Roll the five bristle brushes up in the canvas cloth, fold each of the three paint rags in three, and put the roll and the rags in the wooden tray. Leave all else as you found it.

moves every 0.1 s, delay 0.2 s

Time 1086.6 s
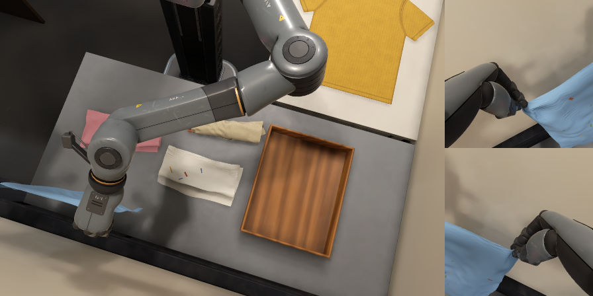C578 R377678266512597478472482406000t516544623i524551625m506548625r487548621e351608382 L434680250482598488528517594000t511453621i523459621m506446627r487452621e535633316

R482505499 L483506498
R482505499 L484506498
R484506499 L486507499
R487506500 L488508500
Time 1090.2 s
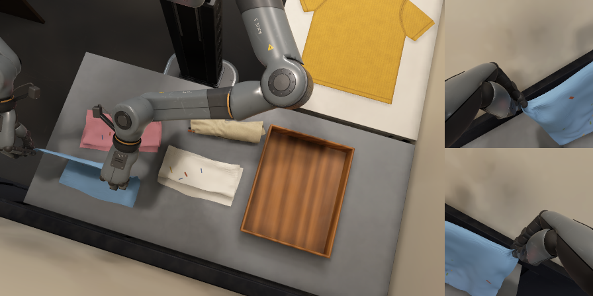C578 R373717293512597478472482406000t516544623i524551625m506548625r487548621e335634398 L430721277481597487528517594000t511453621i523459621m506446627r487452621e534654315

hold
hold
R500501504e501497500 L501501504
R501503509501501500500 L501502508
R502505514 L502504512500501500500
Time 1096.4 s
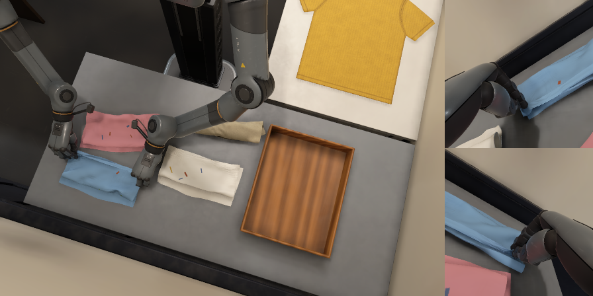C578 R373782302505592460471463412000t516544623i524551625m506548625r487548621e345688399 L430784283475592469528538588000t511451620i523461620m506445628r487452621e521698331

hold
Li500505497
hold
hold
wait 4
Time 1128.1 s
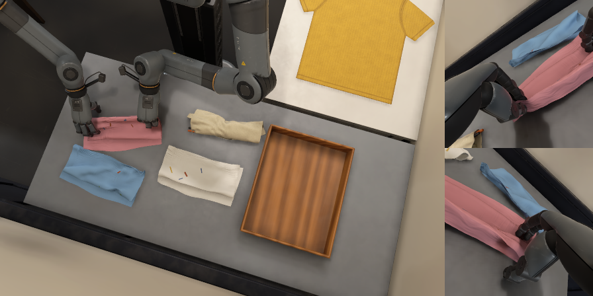C578 R389786333506600497495497400066t517507624i527587624m506591624r484587621e338677403 L435778334493600493506507600000t516465624i524449625m506449625r487453621e523703337

R500502500m500496501
R500502500
Rm500496500
R500502500
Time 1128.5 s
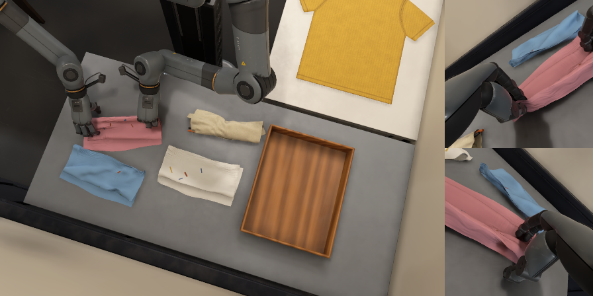C578 R389785333506600496495497400064t517507624i527587624m506588625r484587621e339677402 L435778334493600493506507600000t516465624i524449625m506449625r487453621e523703337

Rm500497500
R499502500
hold
hold
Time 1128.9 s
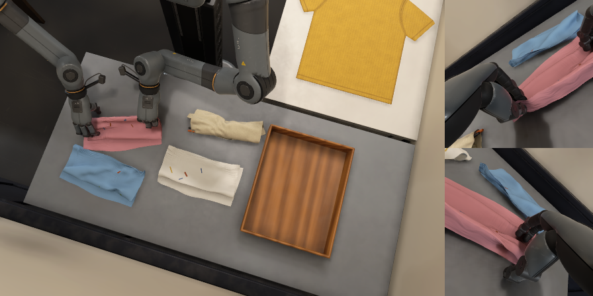C578 R388785332506600497495497400063t517507624i527587624m506586625r484587621e339677402 L435778334493600493506507600000t516465624i524449625m506449625r487453621e523703337

Rm500499500
hold
Rm500500501
Rt499503500i500496500m500497500r500497500
R500502502500501500500t499509500i499491500m500491500r501492500 L500499500
R500503503499500500500t500512500i499487500m500488500r501488500 L499498500
R500502504499500500500t500511500i499489500m500489500r501489500 L499497500
R500502506499500500500t500503500i500496500m500495500r500495500 L499497500
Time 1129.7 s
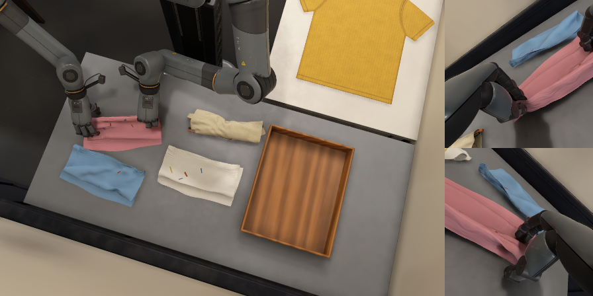C578 R388785332506600496494497400060t517508624i527584624m506585624r484585621e339677402 L435778334493600493506507600000t516465624i524449625m506449625r487453621e523703337

R500502506t500502500i500498500m500496500r500497500 L499497500
R500502505499500500500t500502500r500498500 L499497500
R500502504t500507499i500495500r501494500 L499496500
R500502504499500499500t501517496i499489498m500495499r501494500 L499496500
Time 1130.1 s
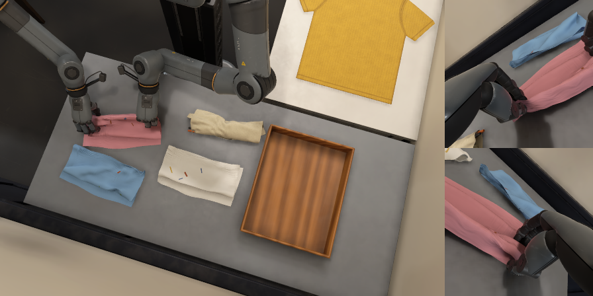C578 R388786333506600494494494400038t517519624i526573624m506575624r485574621e339678404 L435776334493600494506507600000t516465624i524449625m506449625r487453621e523703336

R500502504t502522494i499486497m500493498r500495500 L499497500
R501501505499500500500t501514497i499491498m500493499r500496500 L499497501
R501501504t500502500i500498500r500496500 L499497501
R501500503499500500500t499494503i500502501m500498501r500495500
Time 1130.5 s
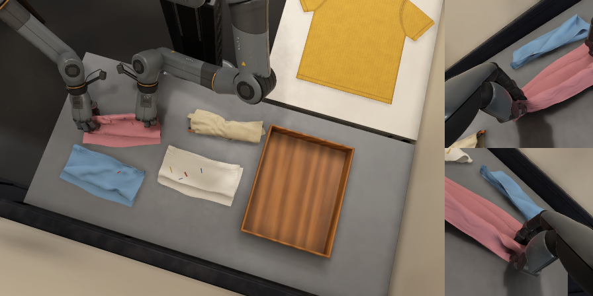C578 R388786334506599492494492400015t518534620i525563623m506570623r486568621e338678406 L434775334493600494506507600000t516465624i524449625m506449625r487453621e523703336

R500500502499500500500t499493503r500495500 L500499500
Rt499494502i500502501m500499501
Ri500501501r500497500
Rt500496501m500499500
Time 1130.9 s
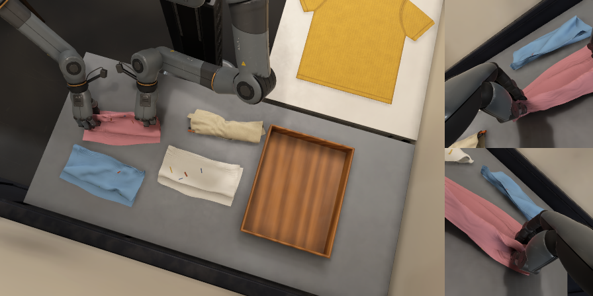C578 R389786336506599490494491401012t517535622i525561623m506566624r486562621e338679407 L434774334493600494506507600000t516465624i524449625m506449625r487453621e523703336

Rt500496501m500499500
Rr500499500
Rt500496501
R500500500504500500500t499493501i500504501m500503501r500504500
R500498499508501499500t499487502i501511501m500510501r499513501e498489486
R500496498512501499500t499484501i502516501m500514501r498519500
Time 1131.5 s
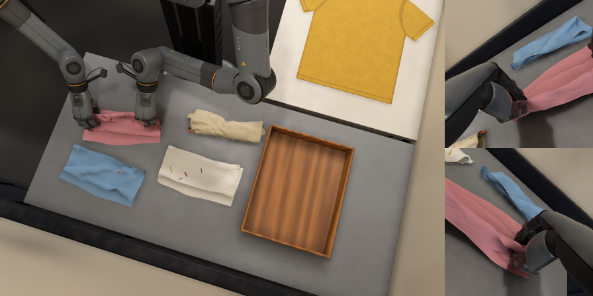C578 R389786336506599491494491401015t518532622i525562624m506565624r486559621e338679407 L434774334493600493506507600000t516465624i524449625m506449625r487453621e523703336

R500494498515501499500t500487500i501513500m500514500r499514500
R501495500514501499500m500509500r499509499
R501496501510501499500m500503500
R501497503504502500500i500501500
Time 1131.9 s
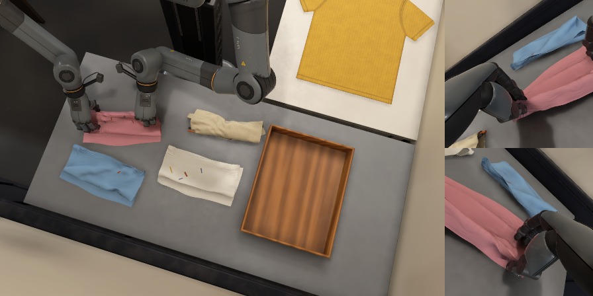C578 R389784336508599510493510401047t517515624i526578625m506579625r485577621e338672400 L434774334493600493506507600000t516465624i524449625m506449625r487453621e523703336

R501498504m500499500r500501500
R501500505499501500500
R501500505498501500500
R501500505499502500500
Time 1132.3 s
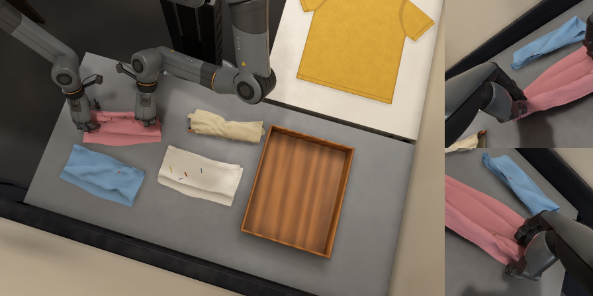C578 R389783338508598515491516402050t517513623i527580625m506580625r484580621e337669396 L434774334493600494506507600000t516465624i524449625m506449625r487453621e523703336

R502500505499502500500
R502501506499502500500
R502501507500502500500
R503500507500502500500
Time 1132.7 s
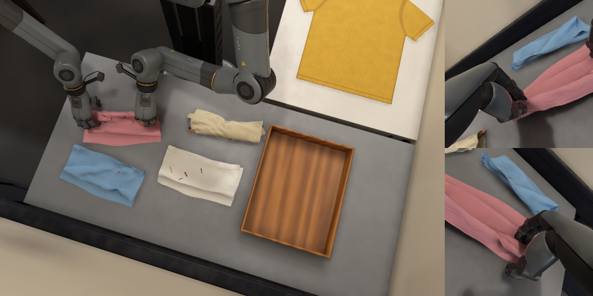C578 R390783340509599513488514402050t517513623i527580625m506580625r484580621e337670399 L434774334493600494506507600000t516465624i524449625m506449625r487453621e523703336

R503500508500502500500
R503500507500503500500
R503500506
R503500506500502500500
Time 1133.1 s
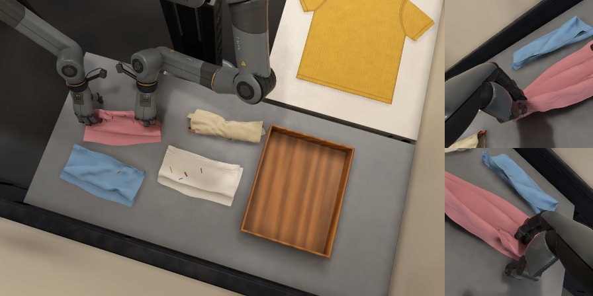C578 R391783343509599513485514402050t517513623i527580625m506580625r484580621e337671401 L434774334493600494506507600000t516465624i524449625m506449625r487453621e523703336

R502500505
R501500503
hold
hold
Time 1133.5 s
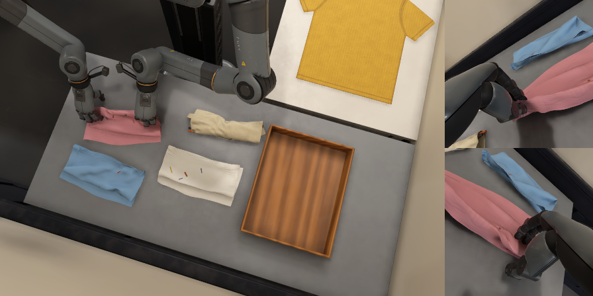C578 R392783345509599513482514403050t517513623i527580625m506580625r484580621e337672402 L434774334493600494506507600000t516465624i524449625m506449625r487453621e523703336

R500501500 L500504501
L501508503499501500500
R500501500e501499495 L502512506499502500500
R500501500e501499495 L502515506499502500500
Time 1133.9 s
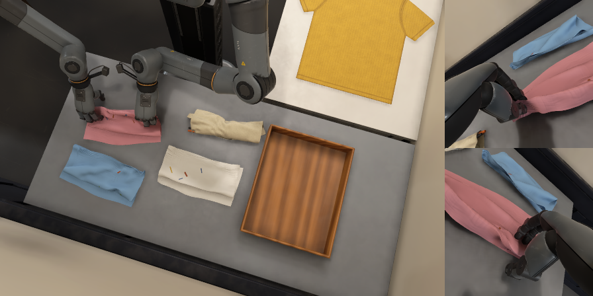C578 R392783345509599513482514403050t517513623i527580625m506580625r484580621e337672402 L434775334493600493506507600000t516465624i524449625m506449625r487453621e522703336

R500502500e501502499 L502514505499502500500
L501512504499502500500
L501510504
L501508503499501500500
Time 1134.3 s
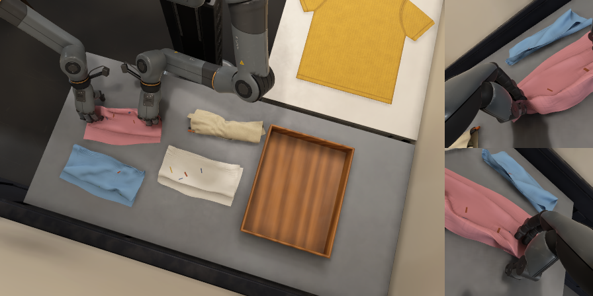C578 R392784345509599512482514403050t517513623i527580625m506580624r484580621e337672401 L435781337493599492509509599000t516465624i524449625m506449625r487453621e522704338

L501507503499501500500
L501507502498501500500
L500506502
Rm500501500 L500505502e497500500
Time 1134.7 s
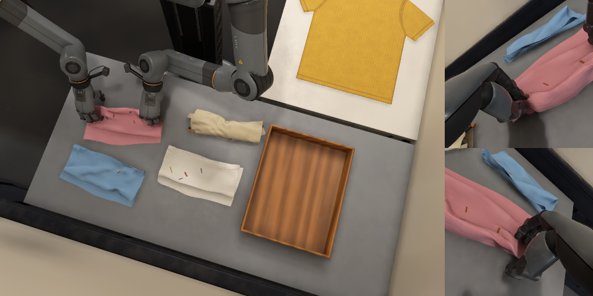C578 R392784345509599512483514403050t517513623i527580625m506580624r484580621e337672402 L435784338493599491511510599000t515464624i524449625m506449625r487453621e521706340

L501505501500500500500e498499499
hold
hold
hold
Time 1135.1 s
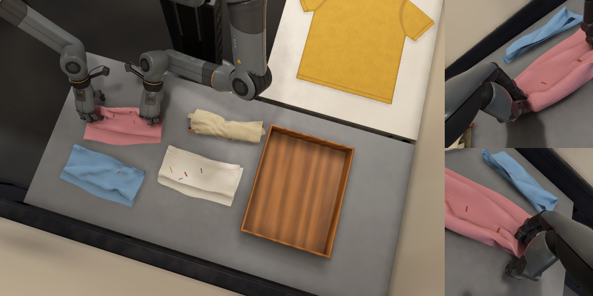C578 R392784345509599512483514403050t517513623i527580625m506580624r484580621e337672402 L435785338492599489511512599000t515464623i524449625m506449625r487453621e520706340

Lt504473489i499517493
Lt503483494i499508497m500500498r499493501
Rm500500501 L502503500t502502499i501489501m500487500r498483501
Lt502516500i502477500m500482500r498475500
Lt502520500i502477499m500479499
Li502481498m500486500r499488499
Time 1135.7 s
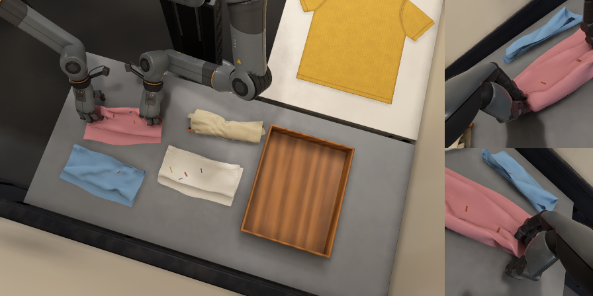C578 R392784345509599512483514403050t517513623i527580625m506580624r484580621e337672402 L435785338492599489511512599000t515463623i524448626m506445625r487446622e520706340

L500501500t500512500i501493499
Lt500509500
Lt499508501i500501501
L500501499
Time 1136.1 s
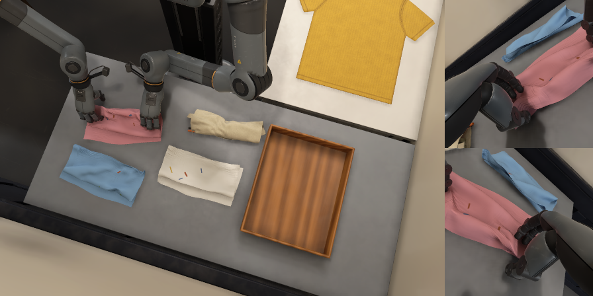C578 R392784345509599512482514403050t517513623i527580625m506580625r484580621e337672402 L435786338492599489511512599038t517479622i526424624m506425625r485426621e520706340

Rm500501500 L500501498
L500501498501500500500
L500502497t500503501
L500502497501500500500
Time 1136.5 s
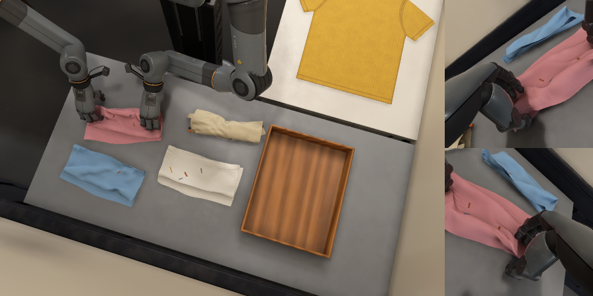C578 R392784345509599512482514403050t517513623i527580625m506580625r484580621e337672402 L435786338492599489511512599042t517483623i526425625m506425625r485425621e520706340

L501502496t500497500i500503499m500501499r500504500
L500502496501500499500t501491499i500505499m500503499r501506500
L500502496t501485498i499507499m500504499
L500501495t501487498i500506499r500503500
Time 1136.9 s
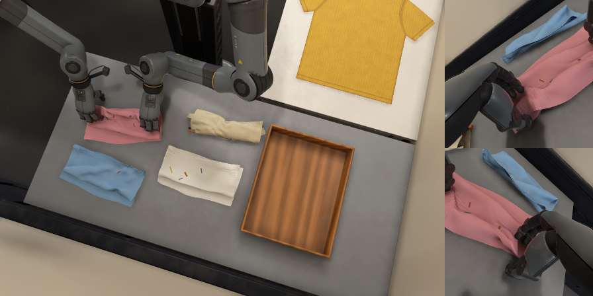C578 R392784345509599512482514403050t517513623i527580625m506580625r484580621e337672402 L435786337492599491511510599044t517486624i526426625m506425625r485426621e521705339

L500500495500500500500t500503501i500495501m500498501r500495500
L499500496501500500500
L499500497
L500500497t499506501i500498500r500498500
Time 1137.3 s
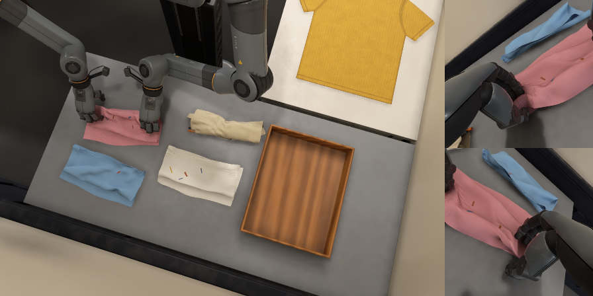C578 R392784345509599512482514403050t517513623i527580625m506580625r484580621e337672402 L435786335493599492511508599028t518474622i526431624m506428624r485430621e521705339

Lt499505500
L500501499t499504500
hold
Lt500503500
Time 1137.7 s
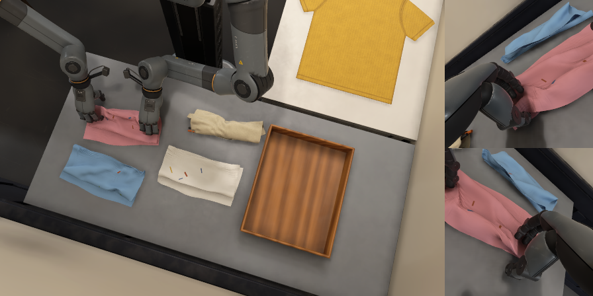C578 R392784345509599512482514403050t517513623i527580625m506580625r484580621e337672402 L435786334493599493511508599039t517481624i526425625m506425625r485425621e521704338

hold
L500501500501500500500t500505500i500497500m500497500r500497500
L500499500502500500500t500507500i500495500m500494500r500495500
L501496500504500500500t500508500m500495500
L501494499505501499500t500503500
L500493500506501499500t500499500
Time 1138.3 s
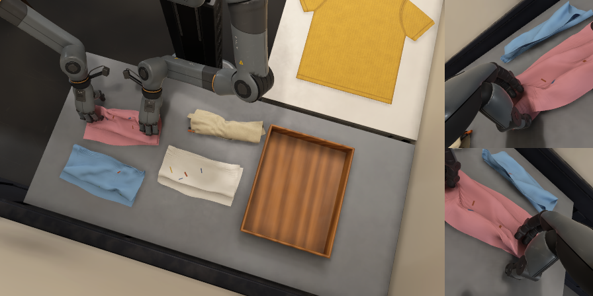C578 R392784345509599512482514403050t517513623i527580625m506580625r484580621e337672402 L435786334493600495511506599047t517486624i526423625m506423625r485423621e522704338

L502494502506501499500t500497500e504493493
L503495505506502499500
L505497508505502500500
L506498509505502500500
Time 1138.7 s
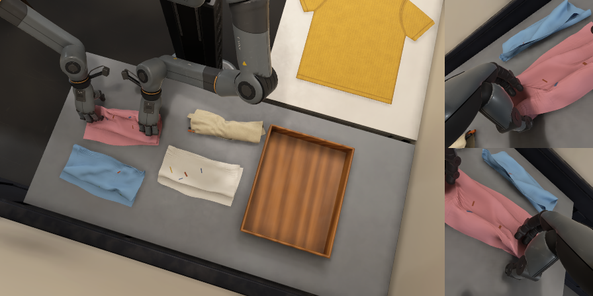C578 R392784345509599512482514403050t517513623i527580625m506580625r484580621e337672402 L436783334494600503513497599051t517488623i527420625m506420625r484420621e524702336

L505500509504502499500
L504501506502502499500
R500501500 L503504503
L501505501
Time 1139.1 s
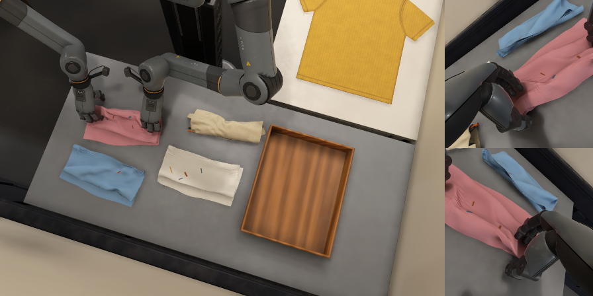C578 R392784345509599512482514403050t517513623i527580625m506580625r484580621e337672402 L437782338494599510516491598050t517487624i527420625m506420625r484420621e526700335

R500502500 L501505501500501500500
L501504501
L501503500
L500502500
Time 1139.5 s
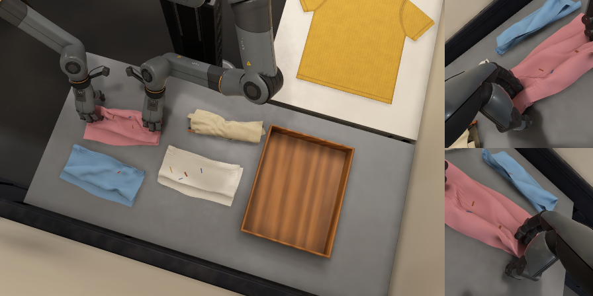C578 R392784345509599512482514403050t517513623i527580625m506580624r484580621e337672402 L439784339495599511517490598050t517487624i527420625m506420625r484420621e527701335

R501502502500501500500 L500502500501501500500
R502502504500502500500 L500501500501502500500
R502502507500502500500 L501500500500502500500
R502502509500503500500 L502501501500503500500
